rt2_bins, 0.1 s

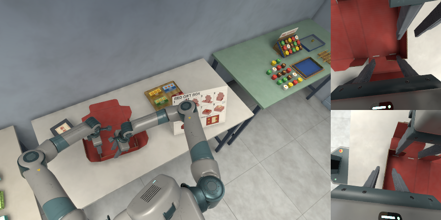R 554 26 89, 0 34 -94, 100 -1 0, 46. L 634 108 85, -1 0 -100, -100 0 1, 79. Base. Camera -23 122 1438, 47 -32 -83, -40 -91 12

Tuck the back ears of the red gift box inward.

0 128 128 123 128 128 128 163 128 128 128 128 128 128 96 128 128 128
